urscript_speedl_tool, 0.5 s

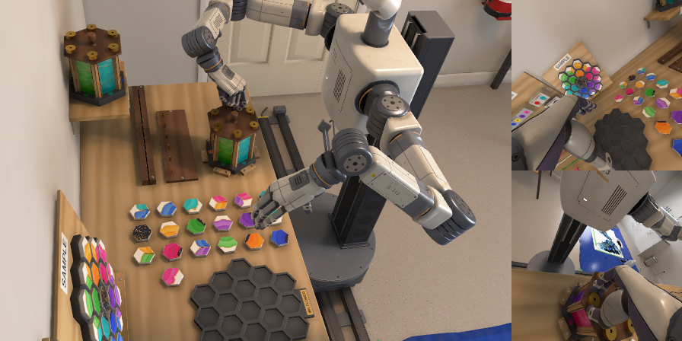R 37 1034 1198, 0 100 0, 95 0 -31, 22, tips 15 28 124, 24 65 125, 6 65 124, -10 40 66, -21 39 59. L 155 890 687, 0 100 0, 98 0 21, 96, tips 15 12 123, 21 -106 124, 4 -106 125, -13 -107 122, -28 -104 102. Base. Camera 1197, 8 74 67, 99 -11 0

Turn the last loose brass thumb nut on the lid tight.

speedl(in_tool([0.000, 0.001, 0.000, 0.00, 0.00, 1.98]), a=5) # right
rq_move(243) # right
set_thumb([0.000, 0.009, -0.002]) # right
set_index([0.001, -0.006, -0.001]) # right
set_middle([0.000, -0.005, 0.000]) # right
set_ring([0.000, 0.000, -0.007]) # right
set_little([0.002, 0.000, -0.007]) # right
speedl(in_tool([0.000, 0.000, 0.000, 0.00, 0.00, 0.00]), a=5) # left
rq_move(0) # left
set_thumb([0.000, 0.000, 0.000]) # left
set_index([0.000, 0.000, 0.000]) # left
set_middle([0.000, 0.000, 0.000]) # left
set_ring([0.000, 0.000, 0.000]) # left
set_little([0.000, 0.000, 0.000]) # left
set_base([0.000, 0.000, 0.000])
